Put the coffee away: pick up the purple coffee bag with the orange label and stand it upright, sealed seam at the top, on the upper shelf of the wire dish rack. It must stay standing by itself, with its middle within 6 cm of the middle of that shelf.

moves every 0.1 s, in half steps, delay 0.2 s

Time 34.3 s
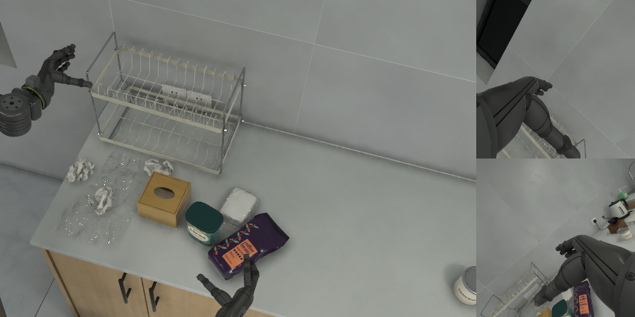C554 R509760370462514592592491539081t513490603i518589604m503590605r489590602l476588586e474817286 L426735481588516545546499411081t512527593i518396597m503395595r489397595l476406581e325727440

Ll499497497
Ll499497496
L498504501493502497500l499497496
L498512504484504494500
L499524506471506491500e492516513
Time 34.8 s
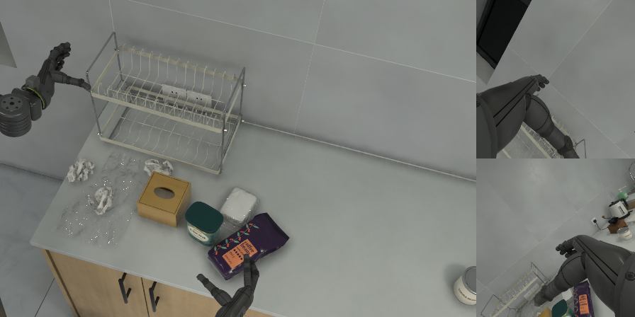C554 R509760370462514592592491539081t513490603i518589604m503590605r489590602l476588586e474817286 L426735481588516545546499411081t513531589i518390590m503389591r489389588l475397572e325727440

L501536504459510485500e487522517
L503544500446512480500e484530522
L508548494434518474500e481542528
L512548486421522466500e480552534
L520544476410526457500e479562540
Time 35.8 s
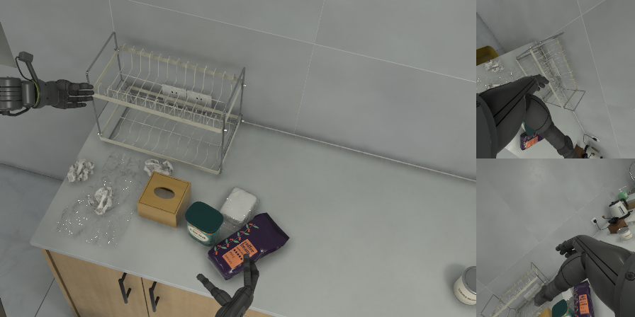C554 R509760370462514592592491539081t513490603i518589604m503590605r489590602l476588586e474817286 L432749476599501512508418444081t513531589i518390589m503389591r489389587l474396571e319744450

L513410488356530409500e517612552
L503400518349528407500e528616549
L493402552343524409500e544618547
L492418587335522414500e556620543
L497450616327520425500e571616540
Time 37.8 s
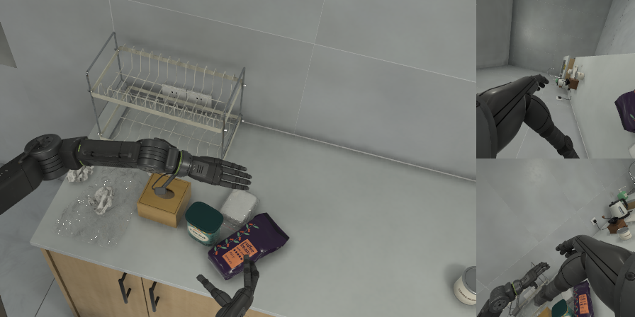C554 R509760370462514592592491539081t513490603i518589604m503590605r489590602l476588586e474817286 L513799443558573536423535553081t513531589i518390589m503389590r489389587l474395570e400794458

L517530451550520518500e546460462
L511522467542516514500e532470469
L506514478531510509500e522478476
L502508486519506506500e516486484
hold
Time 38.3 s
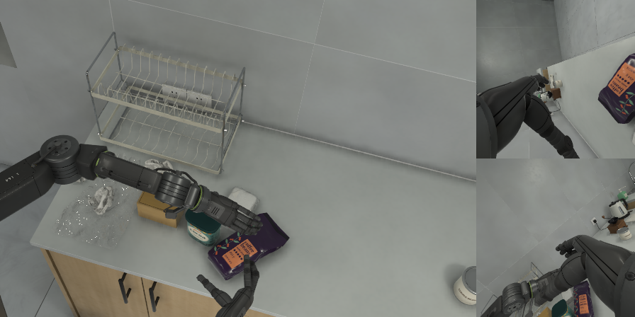C554 R510760370462514592592491539081t513490603i518589604m503590605r489590602l476588586e474817286 L519808430553564555431496572081t513531589i518390589m503389590r489389587l474395570e411785450

hold
hold
hold
hold
hold
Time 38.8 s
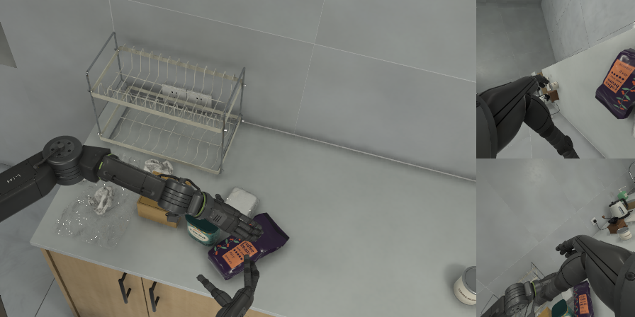C554 R510760370462514592592491539081t513490603i518589604m503590605r489590602l476588586e474817286 L520809428553561559433488573081t513531589i518390589m503389590r489389587l474395570e413783448

L496498501
L494496502
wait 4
R496502501 L497502500
R496512501e501514504 L497512500e502514499
R497528500e501530504 L497528500e502530499
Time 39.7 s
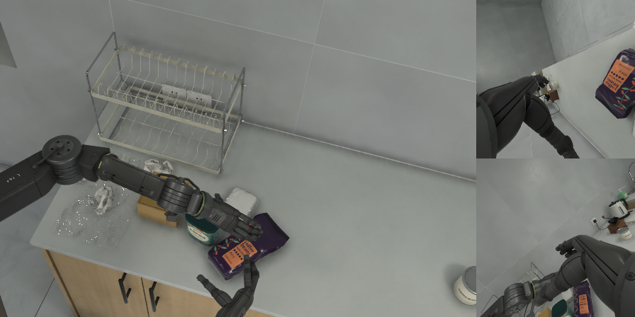C554 R510760370462514592592491539081t513490603i518589604m503590605r489590602l476588586e474817286 L519809428553561559433488573081t513531589i518390589m503389590r489389587l474395570e413783448

R498544501e500546503 L497546500e502546499
R498560501e497556500 L498560501e502558499
R497562502e497560500 L497562500e502560499
R496560501e497560500 L496560501e502560499
R497554500e500556503 L496554501e502556499
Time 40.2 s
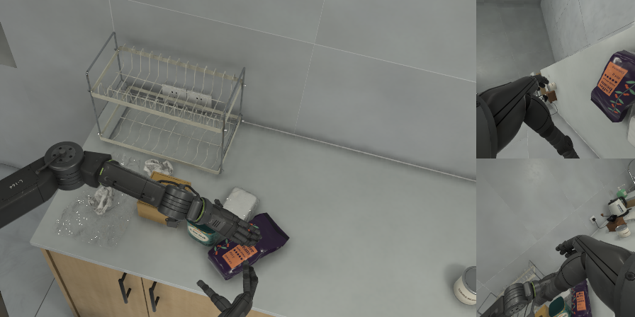C554 R510769370462514592592491539081t513490603i518589604m503590605r489590602l476588586e474824286 L519817428553561559433488573081t513531589i518390589m503389590r489389587l474395570e413789448

R497550500e501552502 L496552501e502554499
R497552500e501552502 L497552500e503554498
R496552501e501552502 L497552500e503554498
R496552501e500554503 L497550500e503554498
R498548501e502550503 L497548500e503552498
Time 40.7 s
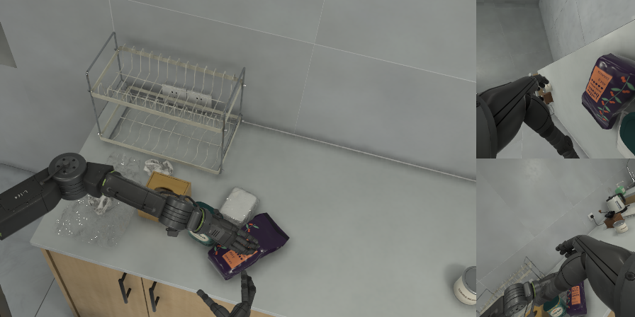C554 R509781370462514592592491539081t513490603i518589604m503590605r489590602l476588586e474836286 L519829428553561559433488573081t513531589i518390589m503389590r489389587l474395570e413801448

R498542501e504548505 L497542500e503550498
R498530501e507538507 L498532501e503542498
R497516500
hold
hold
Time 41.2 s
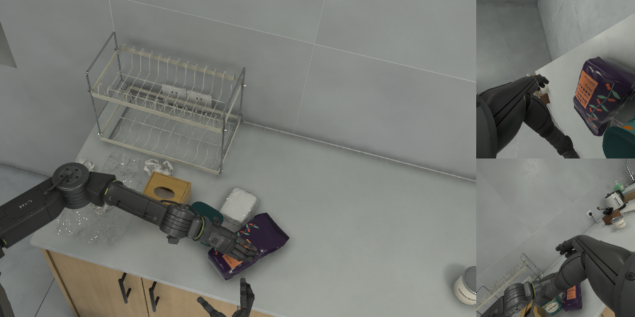C554 R510790370462514592592491539081t513490603i518589604m503590605r489590602l476588586e474846286 L519838428553561559433488573081t513531589i518390589m503389590r489389587l474395570e413812448

hold
hold
L513510511496500505500t500499500i500501501m500501501r500501501l501502502
L528522519491500511500t500495504i500505504m500505504r500505504l501505505
L543534528486498518500l501505505
L548542532481498521500i500504504m500505504r500504504
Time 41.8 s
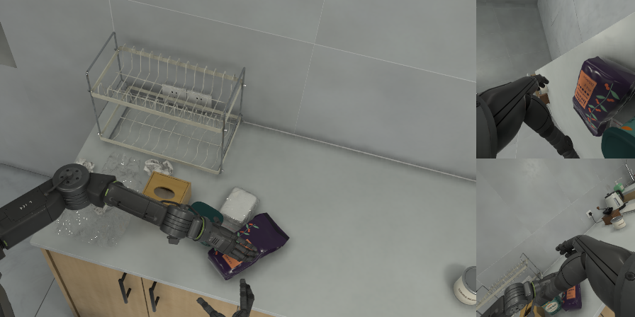C554 R510790370462514592592491539081t513490603i518589604m503590605r489590602l476588586e474847286 L520839429553562558433488573081t513531589i518390590m503389591r489389588l475396571e413813448

L543550528479498522500t500498502i500504503m500505504r500504504
L532558524481498521500i500503503l500498498
L516564516486498515500t500498502m500502502
L505566511i500501501
L497560507t500489505i500507503m500504501
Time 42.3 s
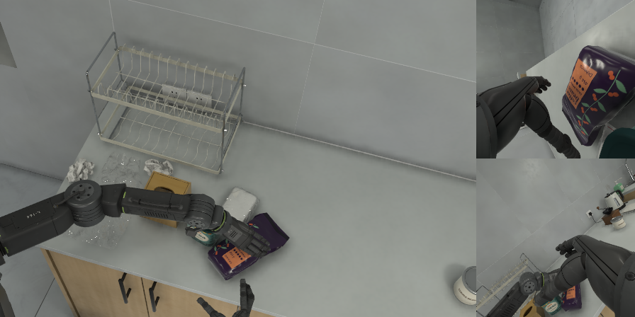C554 R510790370462514592592491539081t513490603i518589604m503590605r489590602l476588586e474847286 L529849434542576550434487574081t513526594i517397595m503397597r489396594l476403578e423815436

L495552504t500497502i500503502m500503502r500503502l500501501
L494540502500500500500t500496502m500501500r500504503l500502502
L496532501t500490504i500506503m500504502r500504502
Lt500500501i500501501m500501502
L496510501t500490504i500507503m500503502r500505503l500504503
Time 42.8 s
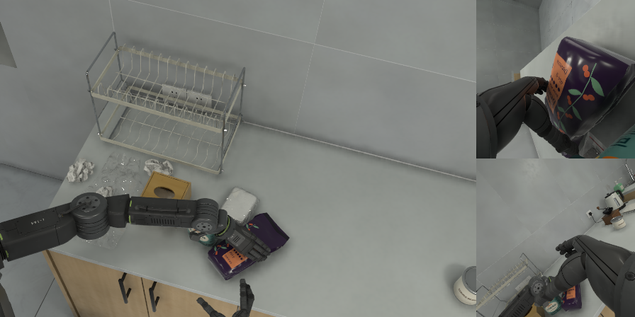C554 R510790370462514592592491539081t513490603i518589604m503590605r489590602l476588586e474847286 L530861436539579548434488574081t513520598i517401598m503400599r490399596l476403578e425820431

Lt502477506i500513505m500506502r500505503l500505504
Lt502471506i500516506m500509502r500505503l500505504
L496502501t502482503i501510503m500505501
Lt502494501i501505502m500501501r500503502l500503502
Lt502501500i501502501m500498500r500503502
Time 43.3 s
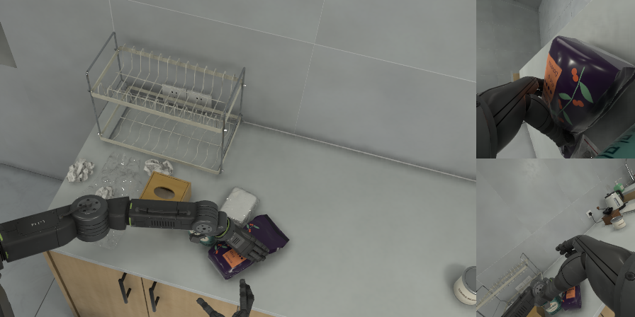C554 R509790370462514592592491539081t513490603i518589604m503590605r489590602l476588586e474847286 L529863436539579547434488574081t511505603i516408602m503407601r490405600l476408583e425821430

Lt502504499i501501501r500504502l500502501
Lt502503499m500499500l500502501
Lt502503499i501502501r500504501
Li501501501
Lt502500500i501502501
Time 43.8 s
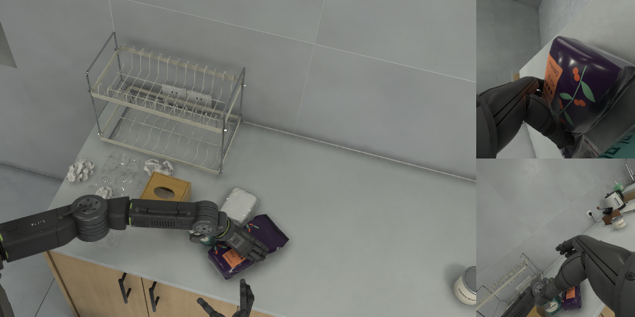C554 R510790370462514592592491539081t513490603i518589604m503590605r489590602l476588586e474847286 L530863436539579547434488574081t511510602i516407602m503407602r489407601l477412585e425821431

Lt502486503i501509503m500504501
L496498501t502470504i501518505m500508502
Lt502460501i500522505m500511502
Lt503463499i500521504
Lt503462498i500525504m500513502r500507501l500503502
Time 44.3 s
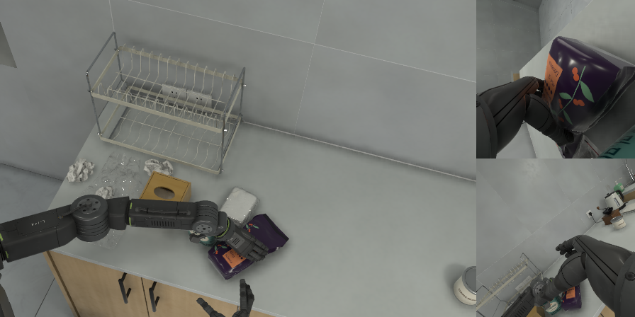C554 R509790370462514592592491539081t513490603i518589604m503590605r489590602l476588586e474847286 L530863436539579547434488574077t511502604i516412603m503412603r489409601l477412586e425821431

Lt504463493i501528501m500518500r500512501l500508504
Lt503475496i501523500m500514500r500516501l500512506
Lt503482497i501517500m500508500
L493500493t502489498i501512499m500505500r500506501l500508502
L487498485t502491499i501510500r500502500l501506501
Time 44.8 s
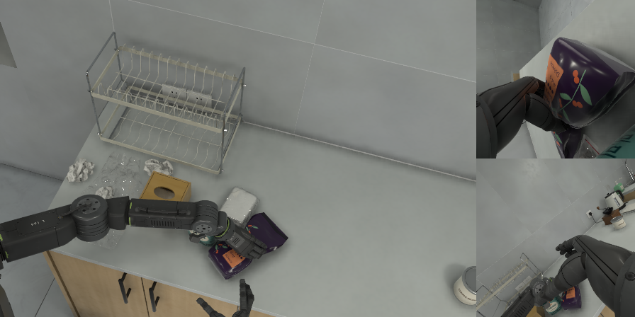C554 R509790370462514592592491539081t513490603i518589604m503590605r489590602l476588586e474847286 L529863436539579547434488574051t511488605i517424606m503425605r490418602l476421590e425821431

L476498473t502494499i501509500m500503500
L465496461t502495500i501507500m500502500r500501500l500502500e478498541
L455496451500492500500t502495500i501506500
R496498501 L450496445500482500500t502494501i501505501m500502500
L447498444498474501500t502494501m500502500
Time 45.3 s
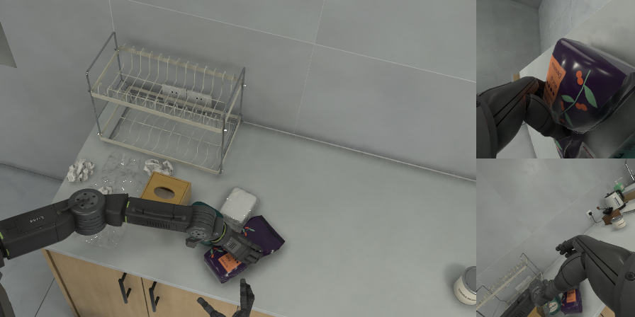C554 R510790370462514592592491539081t513490603i518589604m503590605r489590602l476588586e474847286 L526862431539579548434487574062t511498604i517423605m503425605r489418602l477429592e422822435

L450498447498468501500t502494501i500505501m500502500r500501500
L456500456498468501500i500505500
L460500462499470498500t502493501m500502500
L468502469499478498500
R497498500 L472502475500484500500t502493501i500504500
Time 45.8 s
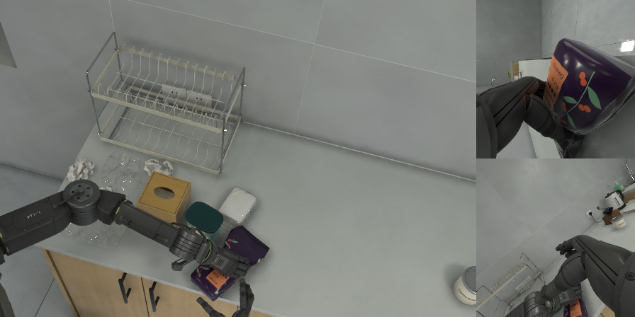C554 R509790370462514592592491539081t513490603i518589604m503590605r489590602l476588586e474847286 L517862420528579554421488560067t511502604i517422605m504424606r489418602l477429592e418820441

L480502482t502500501i500498500m500495499r500496499l499493498
L489504491t502512497i501484495m500484496r500487496l499481493
Lt502521491i501476490m500474490r501482493l498472485
Lt502520490i501477489m500478491r501481491l499477485
Lt501516489i500486492m500485493r500488494l500487489
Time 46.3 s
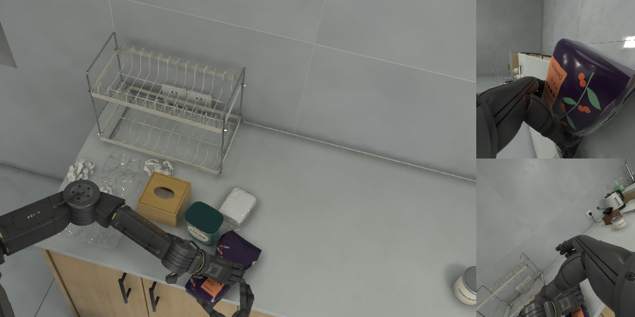C554 R509790370462514592592491539081t513490603i518589604m503590605r489590602l476588586e474847286 L512863416524579557416488552081t509511602i517413603m504414603r489410600l476417588e418821441

Lt501507494i500495497m500494497r500494496l500495494
Lt502501499
Lt502498502
Lt501499501m500501500l500499499
L496498501492500503500t500499500i500501500r500501501
L494496502481502508500t500495503i500504502m500503501
L495496504469502515500t500498501i499500500m500499500
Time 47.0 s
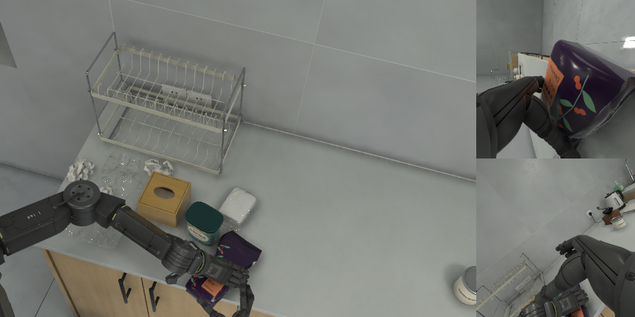C554 R510790370462514592592491539081t513490603i518589604m503590605r489590602l476588586e474847286 L512863416523579557416487552081t513527593i518395594m503394595r490394592l476400576e418821441

L496498505462502520500t500493504i500503502m500501501
L497500507460502519500t500485507i500508504m500504502
L497500507458502520500t501480509i500511505m500506502
L497500507457502519500t500506497i500497499m500499500
L499500506457504519500t500513493
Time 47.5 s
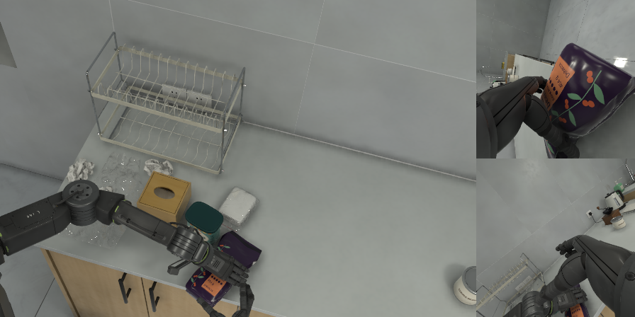C554 R510790370462514592592491539081t513490603i518589604m503590605r489590602l476588586e474847286 L512863416515591539418490556081t513520597i518399596m503396596r490395593l476399575e418822442

L501502504460504519500t500517491i500492496
L501502504461502518500t500507496i500499499m500499500l500501501
L498502504464502519500t500496503i500505504m500505504r500505504l501505505
L498502504467502516500t500490506i500504503
L497502502475502510500i500505503m500506503r500505504l500505504
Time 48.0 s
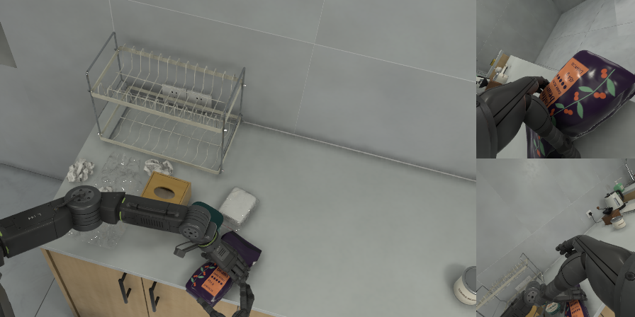C554 R510790370462514592592491539081t513490603i518589604m503590605r489590602l476588586e474847286 L512864416502600509420496560081t513527593i518397595m503396596r490395593l476400575e420824438

L497502502486500505500t500498501i500505502m500505502r500505503
L496500501494500502500t500501500i500503502m500503502
Lt500501500
Lt500498501i500498499m500499500r500502501l500501501
Lt500490504i500505502m500504501r500505503l500505504
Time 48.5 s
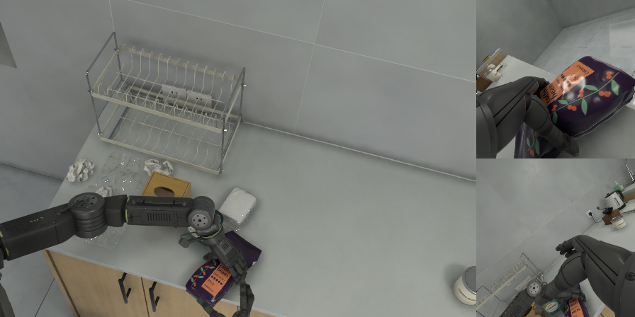C554 R510790370462514592592491539081t513490603i518589604m503590605r489590602l476588586e474847286 L511865416495600493421500561081t513519598i518404600m503403601r490403598l476406581e422824434

Lt500498501i500504502m500504502r500503502l500504503
L497500500t500494503i500509505m500509504r500508503l500507505
Lt500492503i500509504m500511503r500511502l501509506
Li500510503m500511502r500512501l501509505
L496502501t500490503i500510502m500511501r500511500l501508504
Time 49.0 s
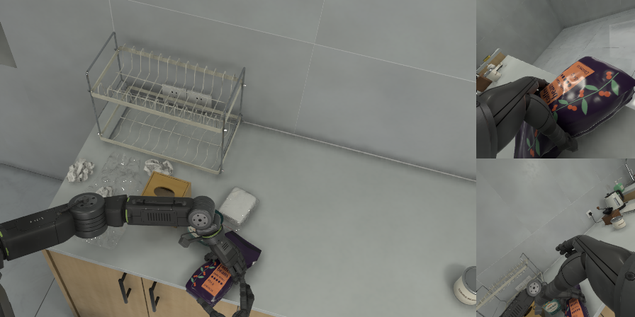C554 R510790370462514592592491539081t513490603i518589604m503590605r489590602l476588586e474847286 L511865416495600493421500561081t513515601i517408602m504408604r490408601l476410584e422824434

Lt500496501i500509501m500512500r500511500
Lt500503499i500513501r500506500
Lt500489503i500509502m500502500l500506503
Lt500469504i500516501m500505499r500503500l500506503
Lt501450502i500524500m500510499
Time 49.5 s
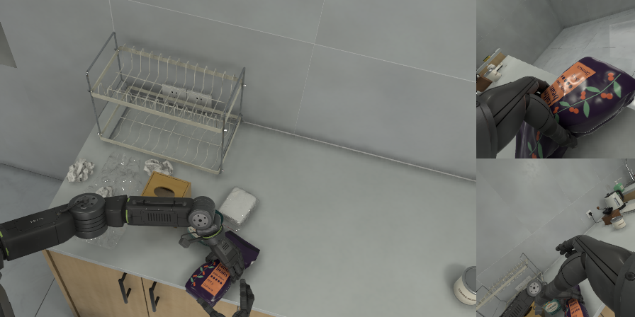C554 R510790370462514592592491539081t513490603i518589604m503590605r489590602l476588586e474847286 L512865416495600493421501561079t514512602i517419605m503423605r490423602l477418589e422824434

Lt501452500i500524499
Lt501454496i500524497m500513499r500506500
L497498500t501460493i500522496m500512498r499507500
L497488500m500512498l501503501
L499474498t501463490i500521496m500512498r500507500l501503501
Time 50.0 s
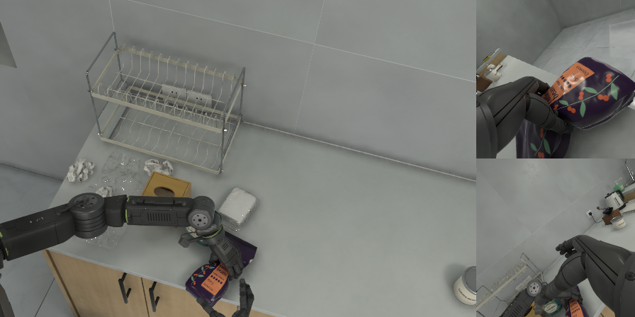C554 R509790370462514592592491539081t513490603i518589604m503590605r489590602l476588586e474847286 L511865416495600493421500561052t515493607i517430606m504427605r490425602l476421590e422824434

L502454496t501465489i500520496m500512498r500507500
L505436494500498500500i500521496m500512498r500507500l501503501
L507426490t500467489i500521495m500513497r500508500
L507426490t500469489i500524495m500518497r500512500
L506446491t499478493i501519496m500516498r500503499
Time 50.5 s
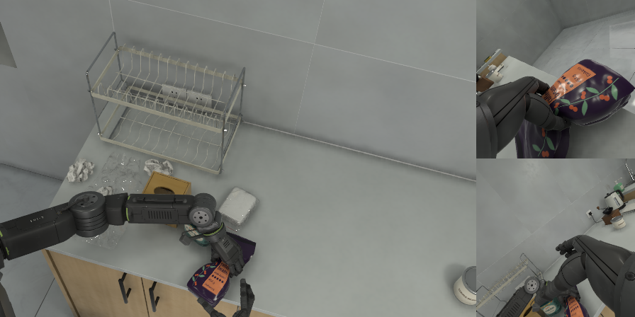C554 R510791370462514592592491539081t513490603i518589604m503590605r489590602l476588586e474847286 L512859416495600493420500560040t516486606i517435605m504432605r489430602l476424591e423821434

Lt498484496i501513498m500512499r501503499
L496488498t498487497i501509498r501503499
Lt498486498i500507499m500508498r500501500l501500500
Lt499487499i500506499
Lt499487499m500507498
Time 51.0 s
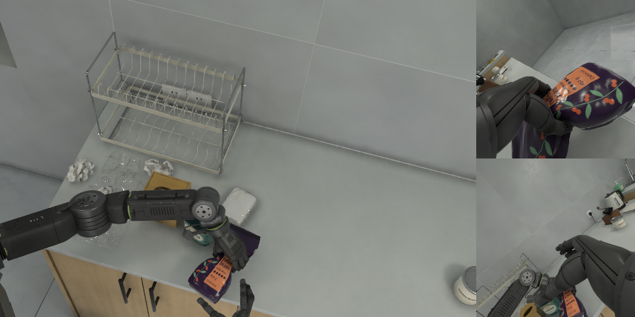C554 R510790370462514592592491539081t513490603i518589604m503590605r489590602l476588586e474847286 L514850414495600493420500560043t514494605i517440605m503437606r490433602l477425592e425816431

Lt499487500i500506499l499500500
Lt499487500i500505499
hold
Lt499487500m501506498r500501500
hold
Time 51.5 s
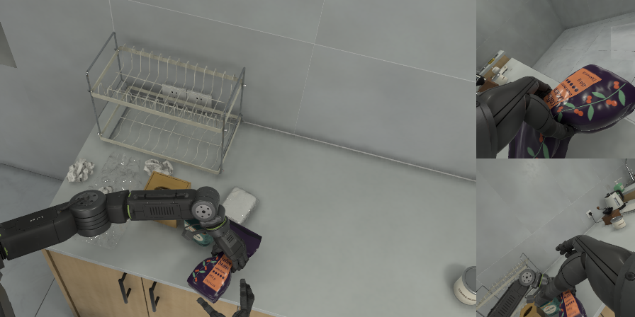C554 R510790370462514592592491539081t513490603i518589604m503590605r489590602l476588586e474847286 L514850415495600493420500560049t514499604i517439606m503437606r489432602l477425592e425816431

hold
hold
L496466501503500500500t498487500r500501500
L494434499504500499500e505458496
Re501500502 L496398498509498496500e502432499
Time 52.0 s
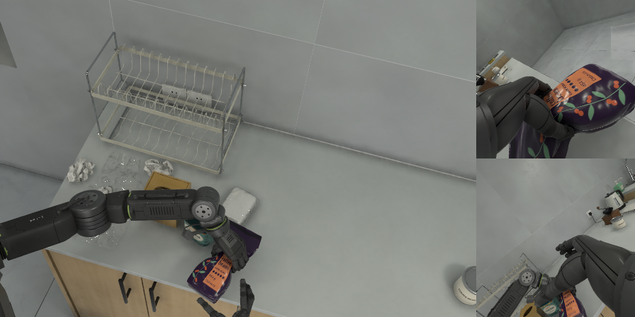C554 R510790370462514592592491539081t513490603i518589604m503590605r489590602l476588586e474847286 L514850415495600493420500560050t514500604i517438606m503437607r489432602l477425592e425816431

L493378497516498491500i500506500m500507499e496422501
L492366499525496487500e490408503
L488360501531494485500t498488500e487406499
L484362512537492483500r500501500e478406501
L479364522539492482500e473406500
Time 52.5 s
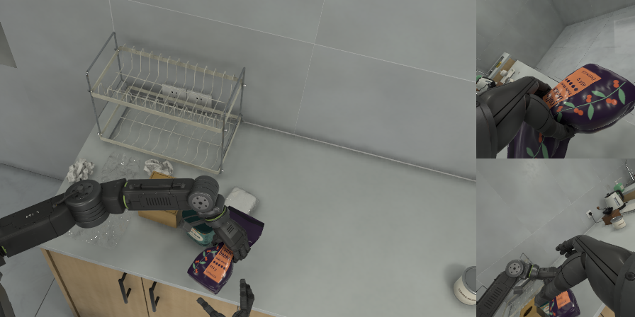C554 R510790370462514592592491539081t513490603i518589604m503590605r489590602l476588586e474847286 L514831414499600502419498559051t514500604i517436606m503436607r489432602l477425592e425804432

L474372539539492479500e465414510
L467378553539494479500e460424516
L461390570539494479500e453438527
L456404583540492481500m501507498r500500499
L452420594540492481500i500504499m501504498r500499500l500501500
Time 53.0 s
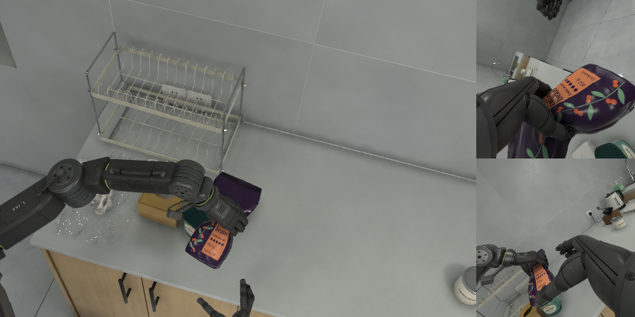C554 R510790370462514592592491539081t513490603i518589604m503590605r489590602l476588586e474847286 L511804421511595529416494553051t514500604i517436606m503436607r489432602l477425592e418784434

L447430600540492481500t498490500i500498499m500498498
L444440607540492481500t498491500i500495499m500495498r500499500
L444446610540492481500t497490500i500496499m500496498l500501500e429484556
L443452613540492481500t496492500i500502499m500504498r500501500l500499500e428488554
L443450613540492481500t497477499i500513499m500510498r500507500e427494550
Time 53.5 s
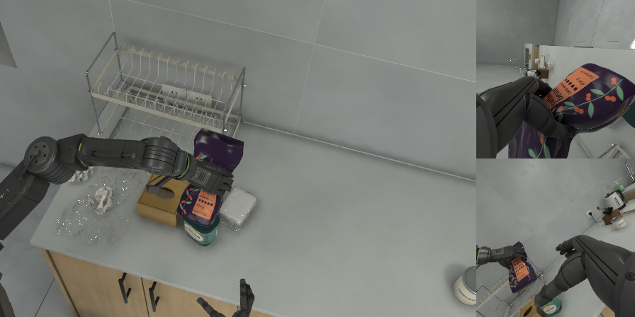C554 R510790370462514592592491539081t513490603i518589604m503590605r489590602l476588586e474847286 L501787441522579557412491546057t516500604i517431606m503431606r489430602l477426592e405776444

L443452613540492481500t499462494i500522497m500514497r500508500l500499500e431502548
L446454613540492481500t500453489i500525496m500516497l500502500e433508544
L447460615540492481500t499460490r500508500e434512542
L449464618540492481500t498471493i500517497m500514498r500510500l500501500e435518540
L451470619540492481500t496482496i500513498r500512500l500501500e441524538
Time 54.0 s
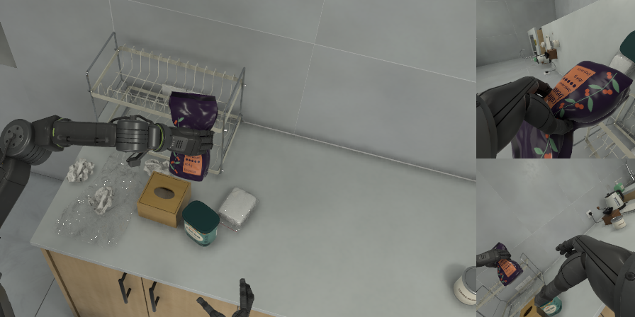C554 R509790370462514592592491539081t513490603i518589604m503590605r489590602l476588586e474847286 L490776466528556578408492538040t518488604i517437605m503434605r489434602l477425592e389775455

L452474621540492481500t496487498i500510499m500511499r500504499e444530535
L454478624538494480500t495489498i500508499r501505498e447534533
L457482625536494481500t495489499i500507499m501508499r501505498e454534528
L459486628528494485500t495489499i500506499r500502499e462534522
L461490627522496489500t495488499m500507498e474526516
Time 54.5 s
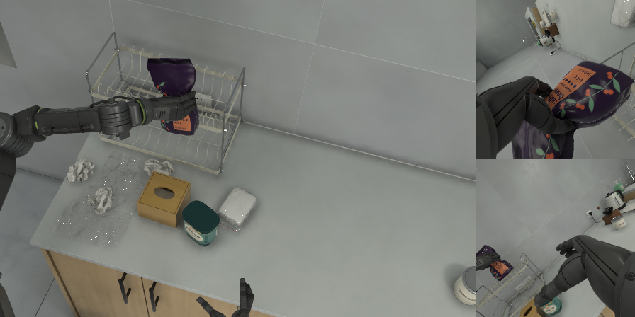C554 R509790370462514592592491539081t513490603i518589604m503590605r489590602l476588586e474847286 L480770492529527592405494531042t518493605i517438606m503438606r489438603l477427592e376780463

L463494623t495488500i500505500e485520511
L465500616508498497500m500506498r500501500e495516506
L471516600t496487500e496516505
L477534581t496487500i500506499m500506499
L483550552
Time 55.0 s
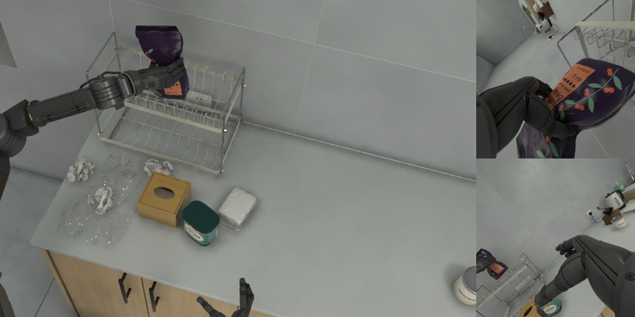C554 R509790370462514592592491539081t513490603i518589604m503590605r489590602l476588586e474847286 L472768519528511595404497528050t516499604i517436606m503438606r489438602l477428592e370786467

L489558530
L493554510
L496544501i500505499
L498528497t496487500
hold
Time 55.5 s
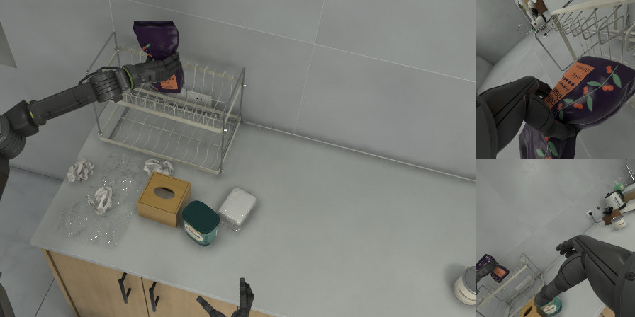C554 R509790370462514592592491539081t513490603i518589604m503590605r489590602l476588586e474847286 L468778531527510596404497528050t516499604i517436606m503438607r489437603l477428592e368791469

hold
hold
L498496497
hold
hold
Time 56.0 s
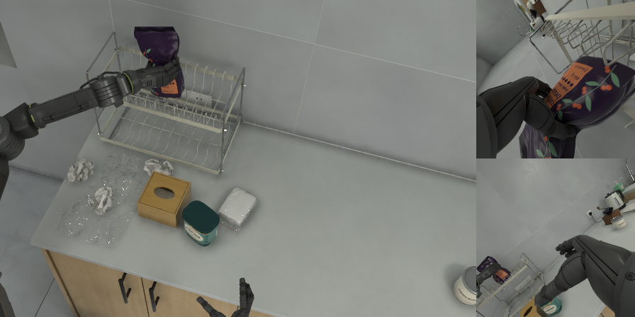C554 R509790370462514592592491539081t513490603i518589604m503590605r489590602l476588586e474847286 L468782531527510596404497528050t516499604i517435606m503438607r490437603l477428592e367793469

hold
L498494494
L500494493
hold
hold
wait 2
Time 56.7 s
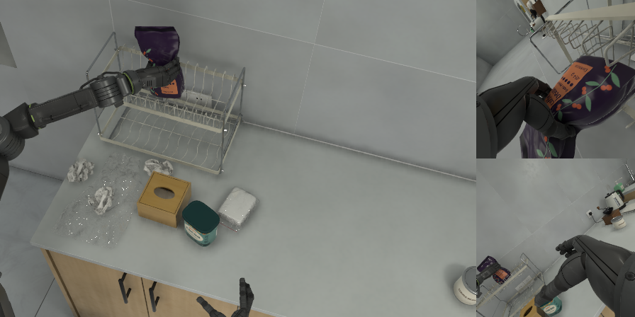C554 R509790370462514592592491539081t513490603i518589604m503590605r489590602l476588586e474847286 L468782531527510596404497528050t516499604i517435606m503438607r490437603l477428592e367793469

hold
hold
hold
hold
Lt496488500
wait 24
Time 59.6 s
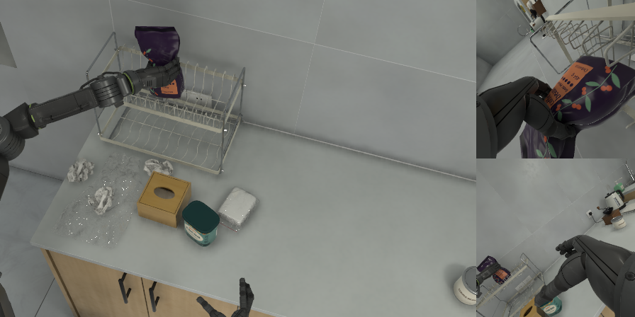C554 R509790370462514592592491539081t513490603i518589604m503590605r489590602l476588586e474847286 L469782531527510596404497528050t516500604i517435606m503438607r490437603l477428592e367793469

L498504494502500503500
L499510491506500505500
L500516490510500507500
L501516492513500508500
L501518492513498508500
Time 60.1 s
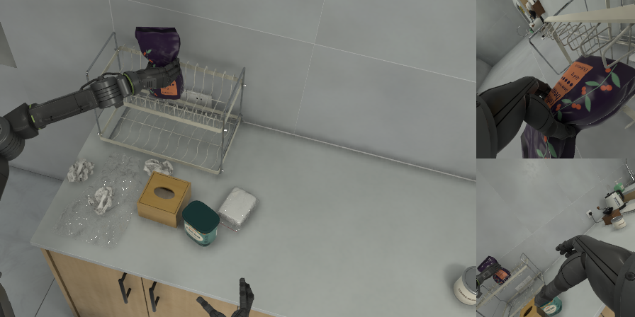C554 R509790370462514592592491539081t513490603i518589604m503590605r489590602l476588586e474847286 L469783530527510596404496528050t516500604i517435606m503438607r490437603l477428592e367793469

L501518492511498509500
L503518490511498509500
L501516492510500507500
L501516492
L500516493
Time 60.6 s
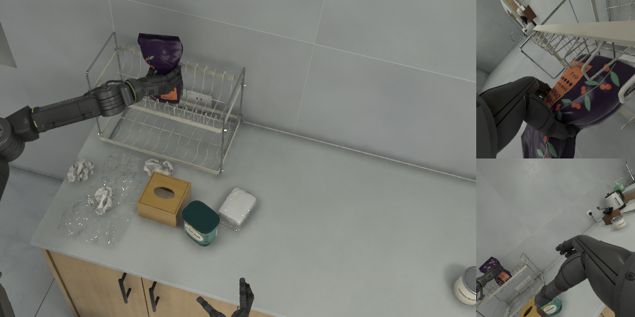C554 R509790370462514592592491539081t513490603i518589604m503590605r489590602l476588586e474847286 L469787529526503597404487526050t516500604i517435606m503438607r490437603l477428592e367795470

L498516494
L498512497
L498508497
L498508497
L499506498
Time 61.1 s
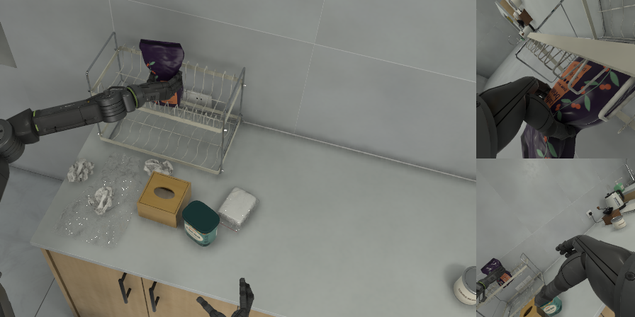C554 R509790370462514592592491539081t513490603i518589604m503590605r489590602l476588586e474847286 L470791529526501597405485526050t516500604i517436606m503438607r490437603l477428592e366797470

hold
hold
hold
hold
L499504498t499495501i501498500m500497499r500494500l499494498
Lt499514497i501476496m500475496r499474497l499483492
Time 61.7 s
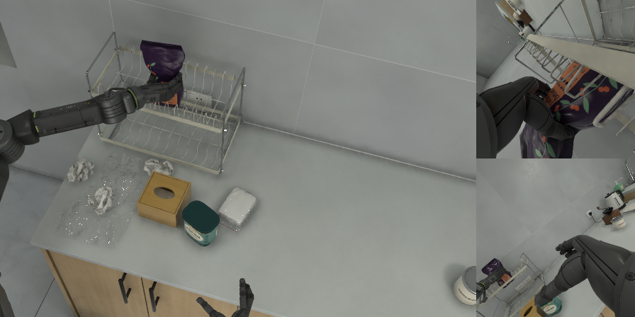C554 R509790370462514592592491539081t513490603i518589604m503590605r489590602l476588586e474847286 L470792529526501597405485526050t513499604i516436605m503438607r490437603l477427592e366798470

Lt498526490i501461489m500457487r500457488l498471481
Lt500527485i501462485m500459484r500465488l499476483
L498496497t500519487i501474486r501479490l500486489
L495492489t501508492i500489492r500490493l499494494
L492490479m500497498l499496496
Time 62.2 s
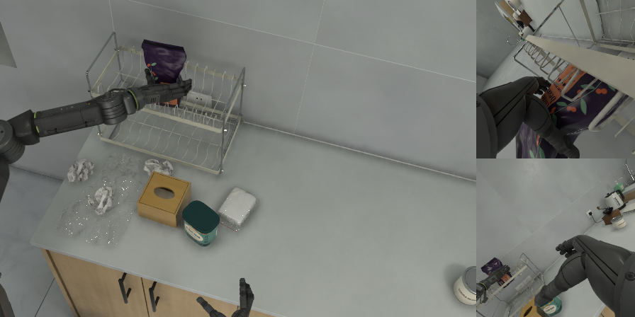C554 R509790370462514592592491539081t513490603i518589604m503590605r489590602l476588586e474847286 L470793529526501597405485526081t512527594i518396594m503395594r489396593l475399575e366798471

L487488465
L484486450
L479480434
L478474422
L475468414e477486499
